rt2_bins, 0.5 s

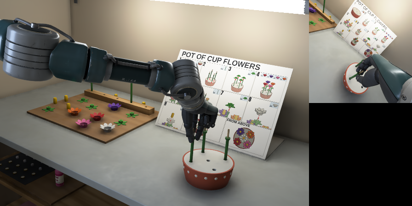R 178 -754 134, 8 1 -100, 97 -24 8, 5, tips 15 37 124, 24 59 126, 6 57 125, -10 43 56, -22 42 51. Base. Camera -699 -898 543, 90 26 -34, 29 -96 3

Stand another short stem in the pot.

0 128 128 123 128 128 128 255 128 127 128 128 128 128 128 128 128 128 128 128 128 128 128 128 128 128
